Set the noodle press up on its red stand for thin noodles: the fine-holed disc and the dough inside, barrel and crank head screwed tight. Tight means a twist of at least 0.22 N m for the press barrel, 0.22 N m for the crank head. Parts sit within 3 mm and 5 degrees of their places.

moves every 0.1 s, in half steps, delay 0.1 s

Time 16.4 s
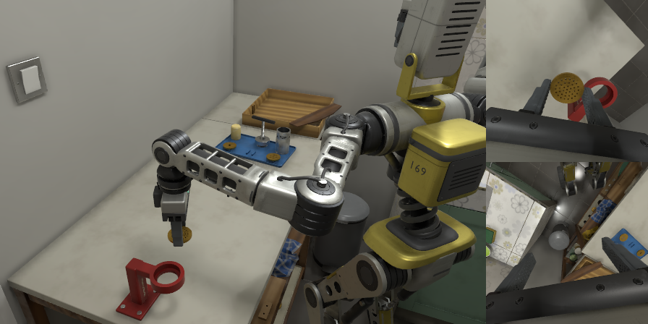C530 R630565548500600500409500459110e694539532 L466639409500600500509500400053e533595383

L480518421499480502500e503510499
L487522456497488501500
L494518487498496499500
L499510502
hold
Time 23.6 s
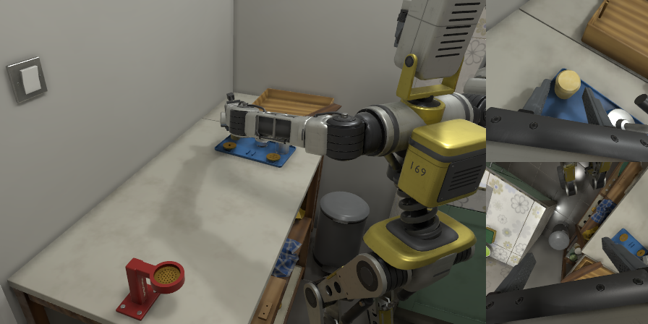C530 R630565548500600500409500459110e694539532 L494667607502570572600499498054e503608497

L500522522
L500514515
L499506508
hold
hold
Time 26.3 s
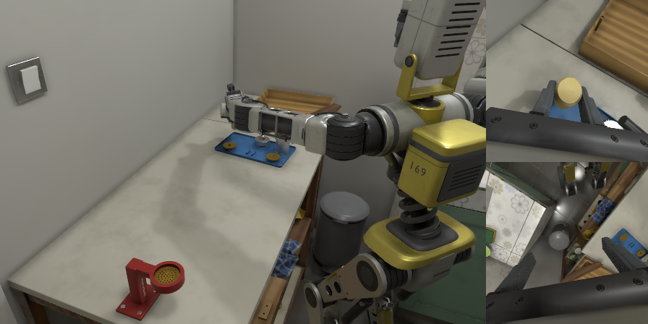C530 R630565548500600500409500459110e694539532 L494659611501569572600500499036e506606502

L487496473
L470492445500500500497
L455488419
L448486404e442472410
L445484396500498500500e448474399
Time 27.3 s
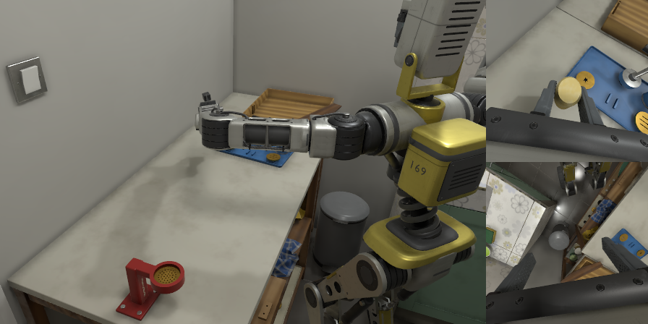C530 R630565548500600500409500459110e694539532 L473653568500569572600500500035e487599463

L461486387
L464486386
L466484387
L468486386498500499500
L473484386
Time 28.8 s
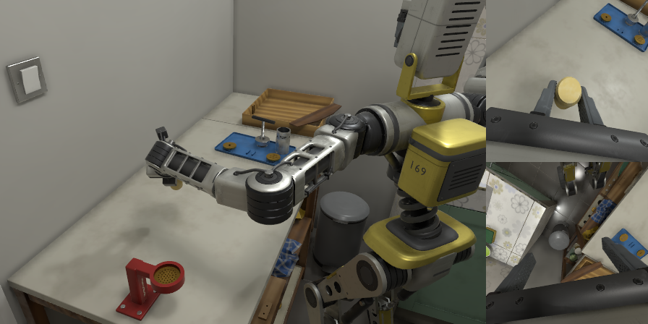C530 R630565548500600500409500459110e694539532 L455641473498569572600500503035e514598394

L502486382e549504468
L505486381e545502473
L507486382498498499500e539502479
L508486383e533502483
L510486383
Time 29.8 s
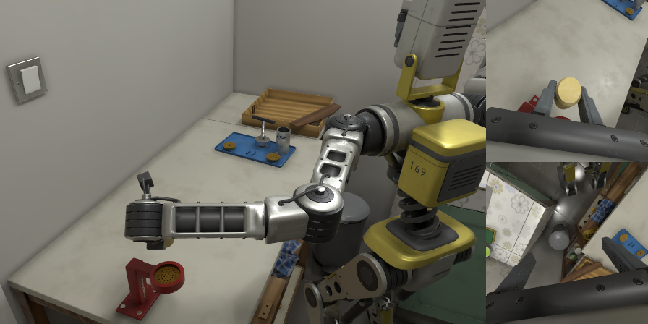C530 R630565548500600500409500459110e694539532 L461634409496569572600500505035e533599382

L513520425
L506524459
L501518487
L499510502
hold
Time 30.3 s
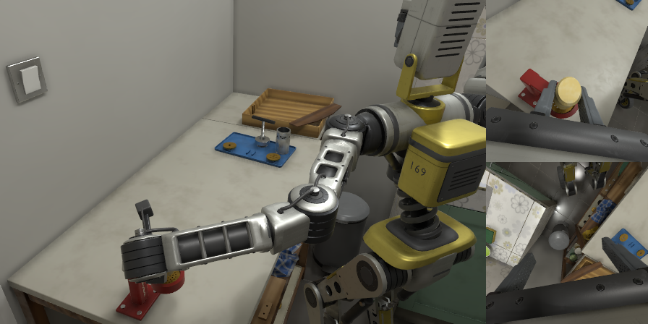C530 R630565548500600500409500459110e694539532 L463639395496569572600500505035e532599383

hold
hold
L498506499
L499512497
L498516499
L500514500
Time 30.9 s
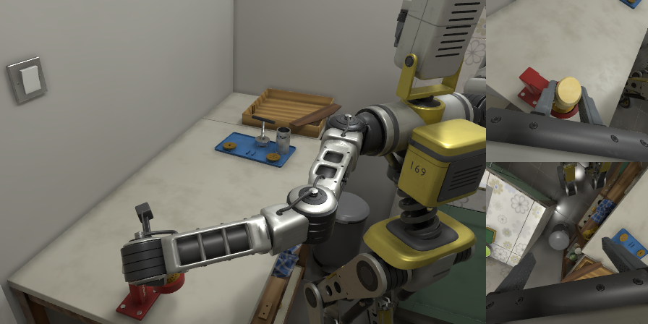C530 R630565548500600500409500459110e694539532 L463641395496569572600500505035e531600383

L500512500
L501510498
L500506500
L500502500
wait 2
L500502500500500500521
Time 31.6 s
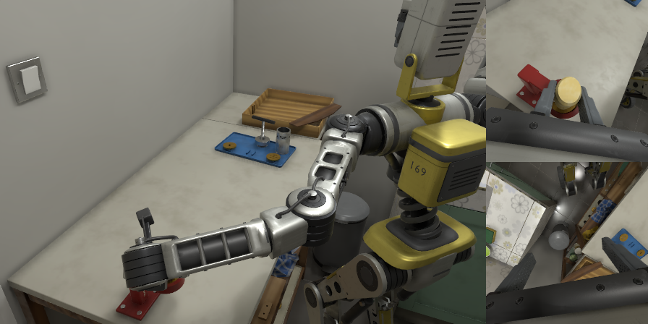C530 R630565548500600500409500459110e694539532 L463643395496569572600500505035e531602383

hold
L500502500
hold
L500494494
L501482481
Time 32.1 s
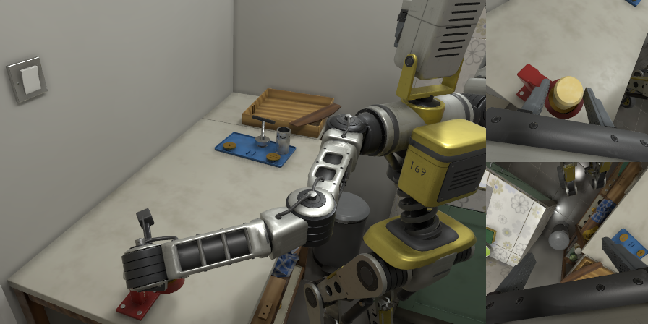C530 R630565548500600500409500459110e694539532 L463643395496569572600500505056e531602383

L502468468
L503456456
L500462461
L500482483
hold
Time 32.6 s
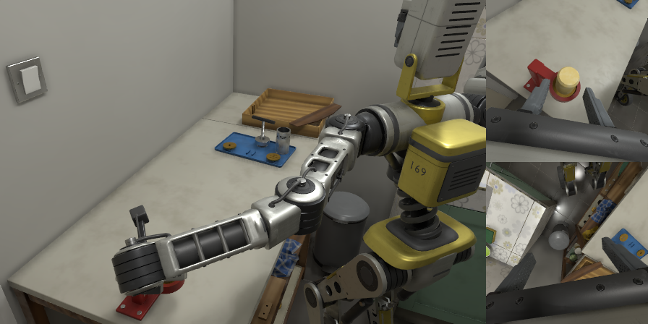C530 R630565548500600500409500459110e694539532 L463635386496569572600500505056e526597386

L500500500
hold
hold
L496482520498496499514
L493468545496494500500
L489472575492490499500
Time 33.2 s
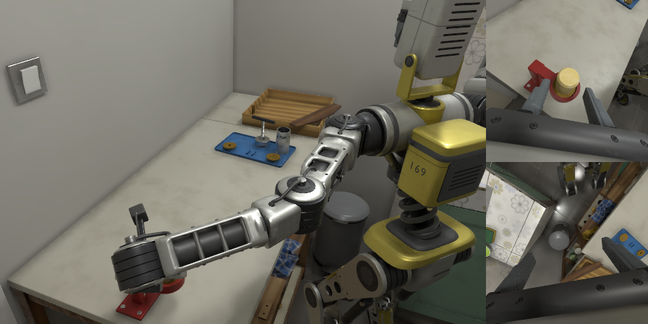C530 R630565548500600500409500459110e694539532 L463633388496570571600500506063e527596385

L486486600490488498500
L485498612490486498500
L486504615489484500500e523494492
L487504618490484498500
L491506619490484498500
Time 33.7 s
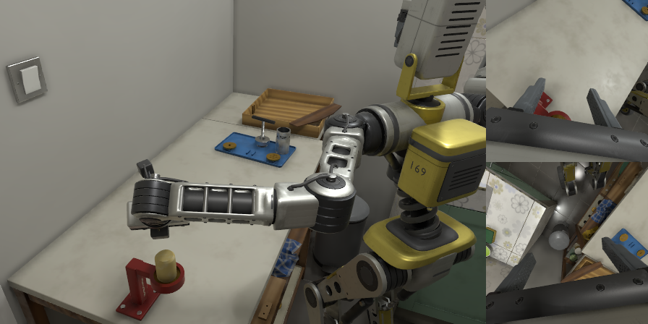C530 R630565548500600500409500459110e694539532 L459630414489577563598500518070e537592381

L495508619490484498500
L499506616490484498500
L502506617489484496500
L507506617489484496500
L511506617489484496500e449458536
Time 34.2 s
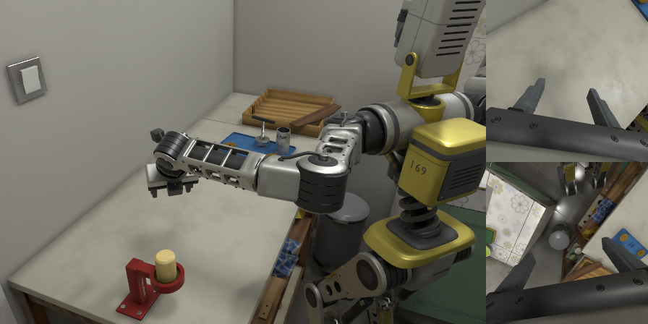C530 R630565548500600500409500459110e695538532 L458632446482583553595500532070e532583384

L516506614489484496500e443462544
L521506614489482496500e439466551
L525506614490482494500
L530504613491482494500
L533506610490482494500
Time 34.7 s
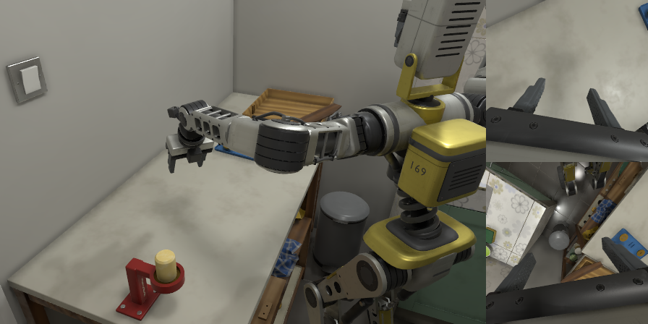C530 R630565548500600500409500459110e694539532 L463633478479589540589500546070e516573397

L538506610490482494500
L543506608490482492500e414582584
L544504600492484493500
L541502590494484493500
L545506587492484493500e457634629
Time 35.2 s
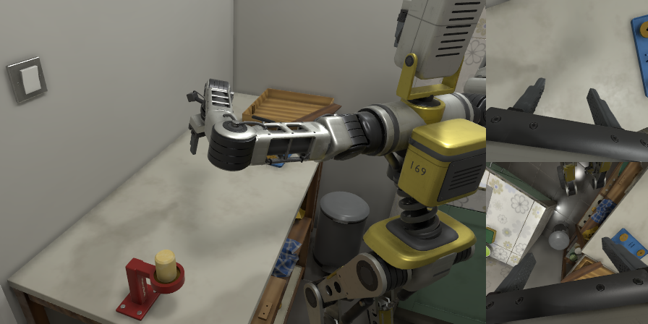C530 R630565548500600500409500459110e694539532 L474635507480594528581500559070e494588420

L555506593492484493500e477610648
L565504600490484494500e492566654
L572506600490484492500e501522636
L573504596492484493500e507486621
L575504593493484491500e513466611
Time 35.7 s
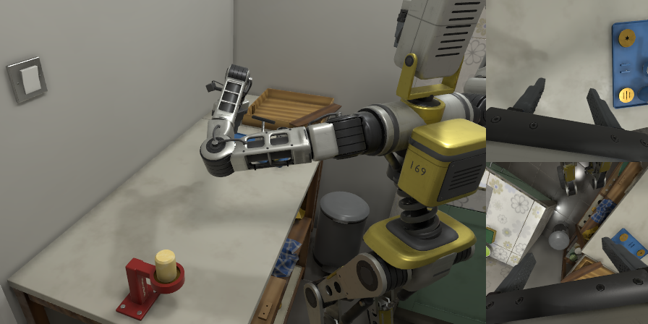C530 R630565548500600500409500459110e694539532 L489636532483597517570500571070e488612458

L580504590493486491500e521460603
L583504589493486491500e529452600
L584506586493484491500e540466598
L586504582494484489500e552486596
L591506580494486489500e558482590
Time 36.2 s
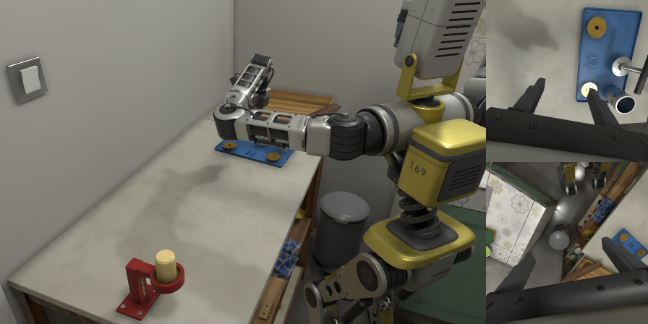C530 R630565548500600500409500459110e694539532 L511637557489599507558501581070e495602487

L592508578495486491500e566480587
L590514577497486492500e572488579
L587530572496486490500e577504570
L571546559497488492500e571520554
L544560535500494496500e544530531
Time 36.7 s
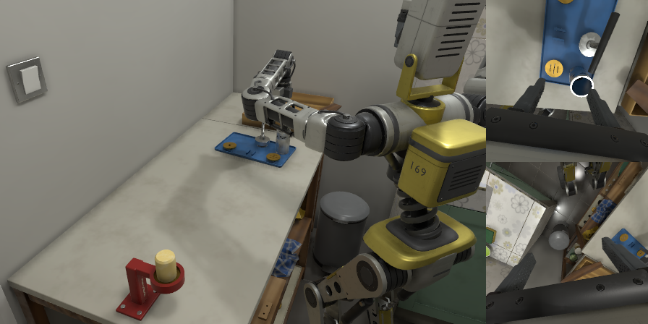C530 R630565548500600500409500459110e694539532 L535641578498600501547501588070e514599510

L519556516501498498500e520528510
L505532504501498498500e504514501
hold
hold
hold
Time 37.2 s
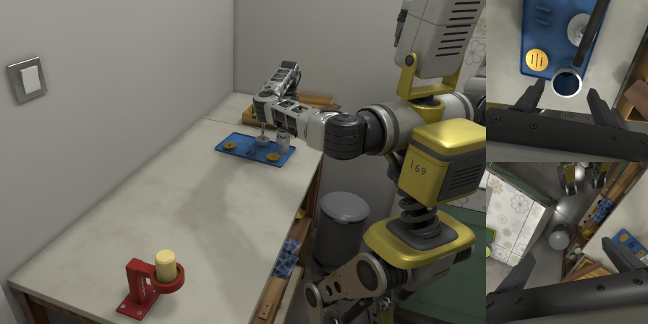C530 R630565548500600500409500459110e694539532 L541652583500600500543500590070e520603514

L498524499
L499550497
L501560498
L500554500
L500540500
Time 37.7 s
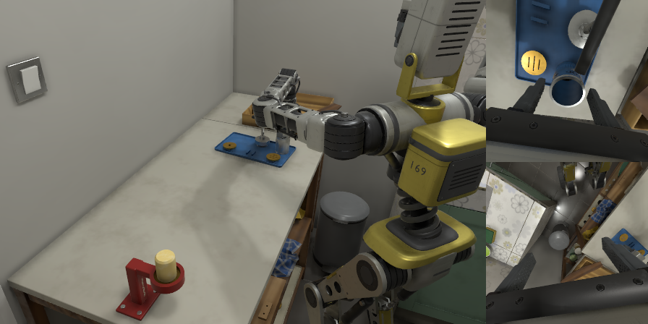C530 R630565548500600500409500459110e694539532 L541660583500600500543500590070e520608514

L500526500
L500512500
hold
L500500500
L500500500500500500473
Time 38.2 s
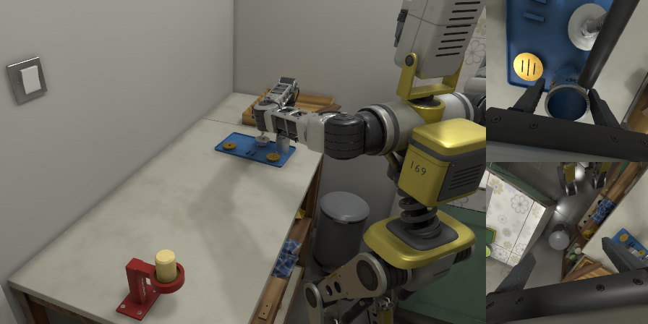C530 R630565548500600500409500459110e694539532 L541666583500600500543500590070e521610513

hold
hold
hold
L500496500
L500484500
L500466500
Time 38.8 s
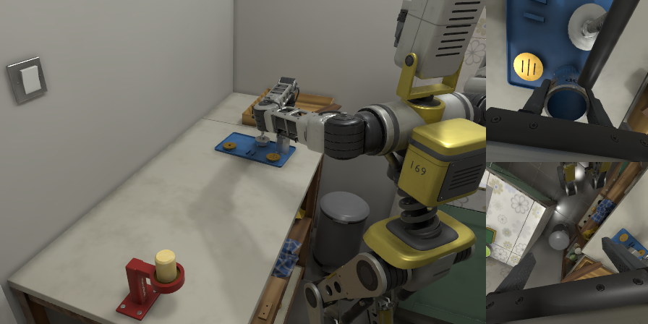C530 R630565548500600500409500459110e694539532 L541666583500600500543500590054e521610513

L500444500
L500432500
L500452500
hold
L500498500
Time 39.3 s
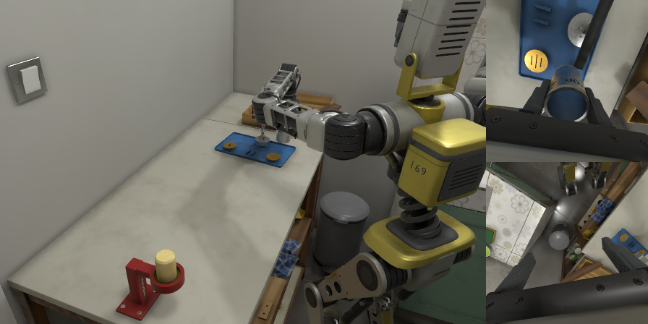C530 R630565548500600500409500459110e694539532 L541654582500600500543500590054e520605514

hold
L499496497
L486478488500494500500
L466460473500484500500
L439458454500470500500
L420466436500460500500
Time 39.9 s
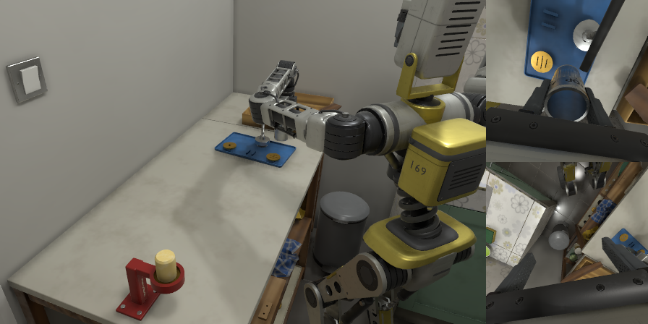C530 R630565548500600500409500459110e694539532 L538649580500600500538500592054e516603511

L411474427500456500500
L408480424498456499500
L410482423498454499500
L412482419498452499500
L415482416500452500500
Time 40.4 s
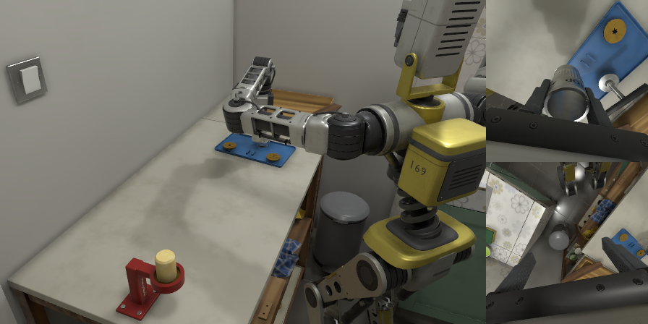C530 R630565548500600500409500459110e694539532 L514643561500600500499500600054e498602492

L419482413500454500500
L423482413500452500500
L426482412498452499500
L429480409498452499500
L431480403498450499500
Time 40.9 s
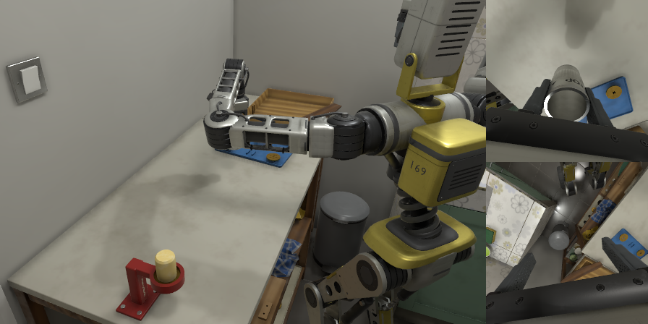C530 R630565548500600500409500459110e694539532 L492638537500600500455500589054e488601467

L436480401500450500500
L441480401499450502500
L444480398500448500500
L449480396498448499500
L453480393498450499500
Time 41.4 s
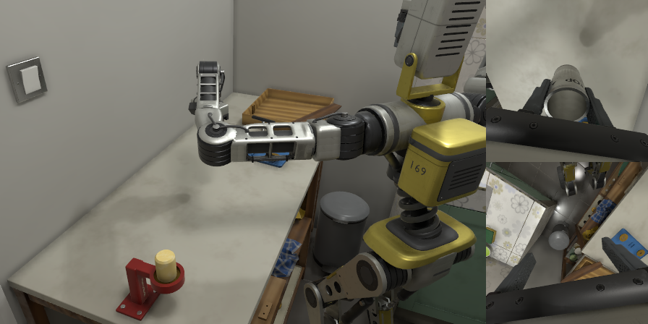C530 R630565548500600500409500459110e694539532 L475633510500600501418500558054e487598441

L457480392500450500500
L462480390500448500500
L468480388498450499500
L472480387497450501500
L477480387500450500500e544490427
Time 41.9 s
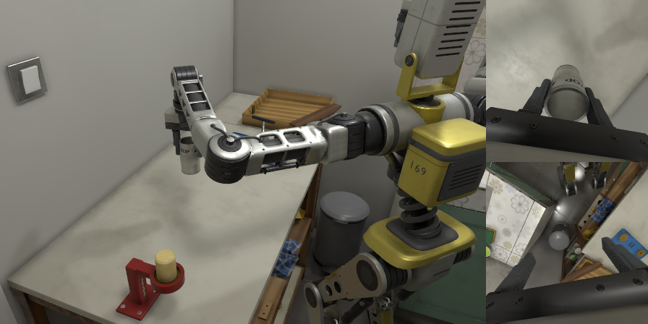C530 R630565548500600500409500459110e694539532 L464628480501600500401501513054e494593418

L482482385500450500500e553478428
L485482382500450500500e559454433
L491480384498450499500e567432441
L495480384500452500500e571424451
L498480383499452502500e574428461
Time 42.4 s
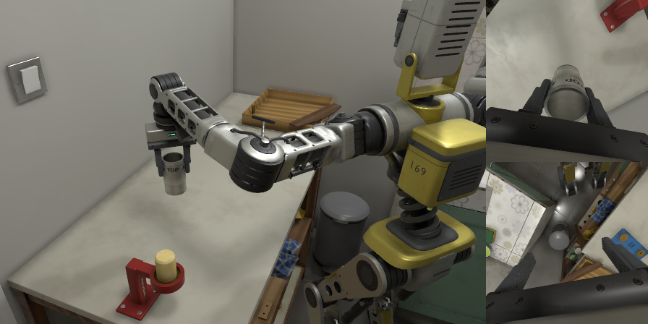C530 R630565548500600500409500459110e694539532 L459623448501600500406501466054e509583399

L502480382499452502500e566446470
L506480384500454500500
L510482383500454500500
L514484380498454499500
L514488385498454499500e540498482
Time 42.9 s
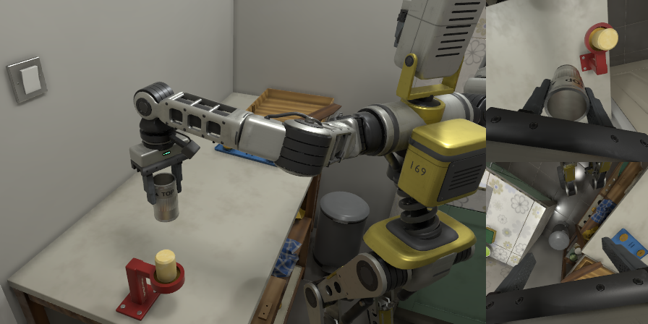C530 R630565548500600500409500459110e694539532 L460618416500600501430500428054e527571390

L514502402498460499500
L512518423500470500500
L505520457500484500500
L502516486
hold
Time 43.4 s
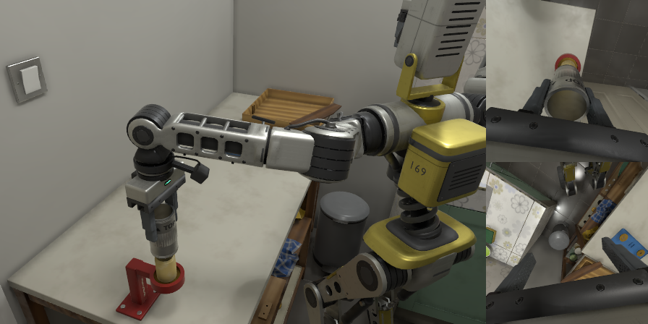C530 R630565548500600500409500459110e694539532 L463619393500600501456501410054e535572386

hold
L499498502
hold
L499500502
L500508500
L500516500
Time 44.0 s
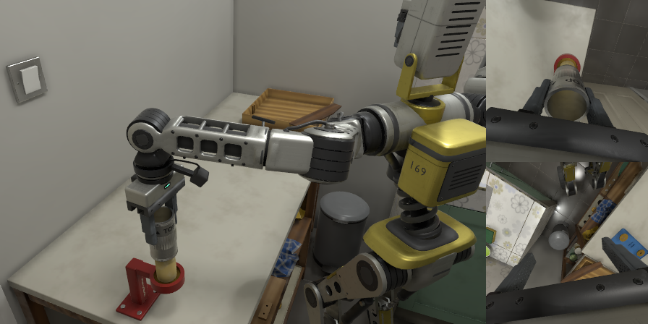C530 R630565548500600500409500459110e694539532 L463621393500600500456500410054e534572386

L500526500
L500536500
L502542501
L502544501e501522492
L500538500
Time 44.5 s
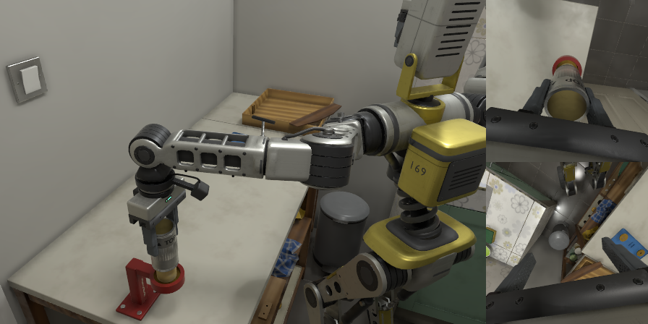C530 R630565548500600500409500459110e694539532 L463629393500600500456500410054e535575385

L499530502
L502520501
L501514498
L502508501
hold
